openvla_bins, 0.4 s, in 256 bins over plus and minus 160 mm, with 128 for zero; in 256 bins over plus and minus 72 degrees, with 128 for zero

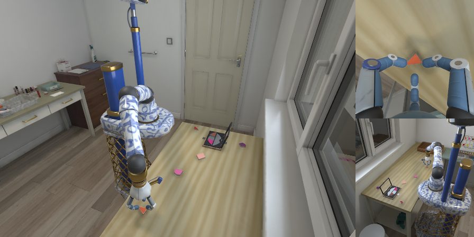R -156 393 862, 1 87 50, -1 50 -87, 36, tips 0 -26 133, 23 13 132, -22 13 133. Base. Camera 809, 0 -87 -50

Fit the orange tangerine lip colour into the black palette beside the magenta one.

127 148 139 128 129 129 62 128 127 128 129 129 128 126 129 129 128 128 128
